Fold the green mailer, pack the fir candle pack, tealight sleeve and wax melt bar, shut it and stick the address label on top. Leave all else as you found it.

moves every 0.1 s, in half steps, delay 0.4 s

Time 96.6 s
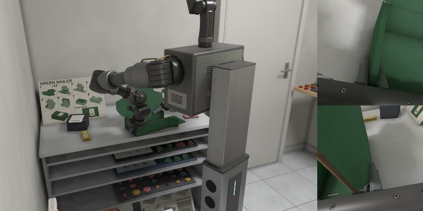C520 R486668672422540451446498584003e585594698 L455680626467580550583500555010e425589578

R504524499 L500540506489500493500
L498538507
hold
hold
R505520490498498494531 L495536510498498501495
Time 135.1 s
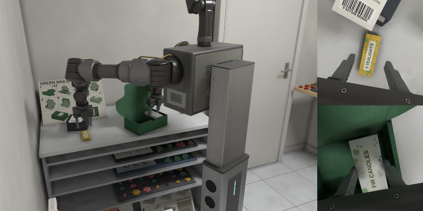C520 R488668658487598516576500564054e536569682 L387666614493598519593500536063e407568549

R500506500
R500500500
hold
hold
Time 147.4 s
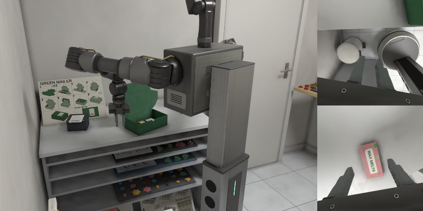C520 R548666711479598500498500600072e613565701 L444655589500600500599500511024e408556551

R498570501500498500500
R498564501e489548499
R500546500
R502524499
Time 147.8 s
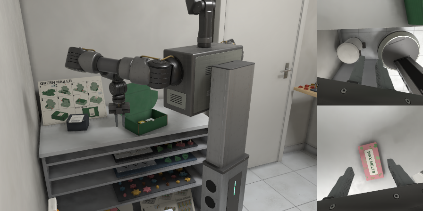C520 R547670711479598499497500600072e612566701 L444655589500600500599500511024e408556551

hold
hold
hold
R500500500500500500473
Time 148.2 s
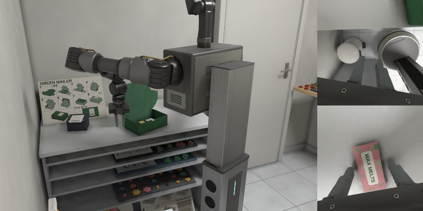C520 R547681711479598499497500600072e610574701 L444655589500600500599500511024e408556551

hold
hold
hold
hold
hold
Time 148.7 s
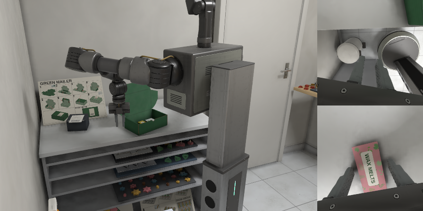C520 R547681711479598499497500600069e609575701 L444655589500600500599500511024e408556551

R500500500500500500494
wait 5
R496474493
R487448483500504500500
R467434460500514500500
R446440433499524498500
R431448417499528496500
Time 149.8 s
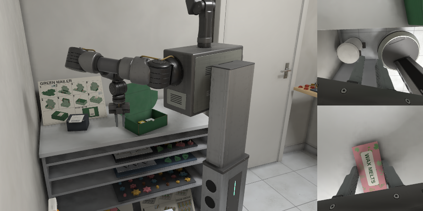C520 R547681711479598499497500600049e609575701 L444655589500600500599500511024e408556551

R425454412499528496500
R426460414499528498500e412480506
R424462414500528500500e400478501
R424464414498528501500e390476496
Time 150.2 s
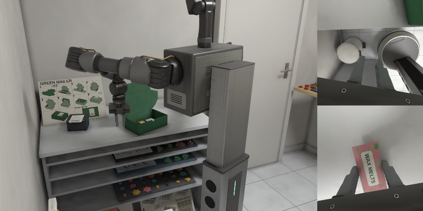C520 R542671704479598501505500600049e608570701 L444655589500600500599500511024e408556551

R421464413498528499500e381480486
R420468416499528498500e374484478
R416470417500528500500e371484468
R414474417500526500500e370484458
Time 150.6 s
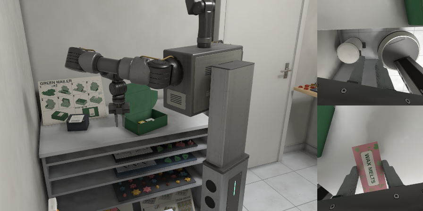C520 R527663688481598505524500597049e592567702 L444655589500600500599500511024e408556551

R417478419500526500500e374484449
R413480420500526500500
R411486420501526502500
R408490423501524502500e386476422
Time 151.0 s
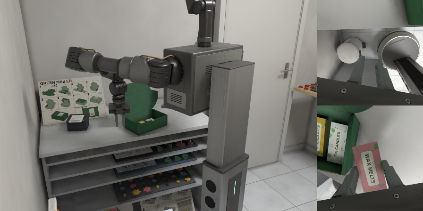C520 R512656671483598508542500591049e568563699 L444655589500600500599500511024e408556551

R405498427502524501500e390476412
R402506433502524501500
R404514437501522502500
R413518449501520502500
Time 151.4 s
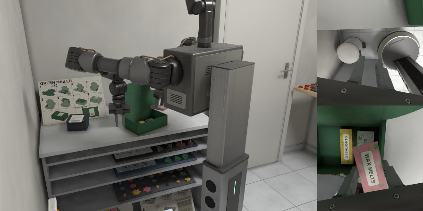C520 R495653656484598511557500582049e544561688 L444655589500600500599500511024e408556551

R430518461501516502500
R460510477
R484504490501504502500
hold
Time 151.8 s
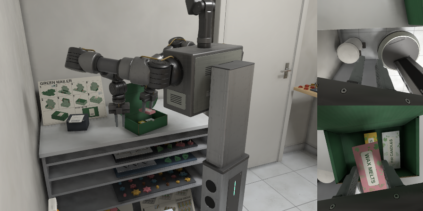C520 R476654642486598514570500572049e524560671 L444655589500600500599500511024e408556551

hold
hold
hold
R490516509
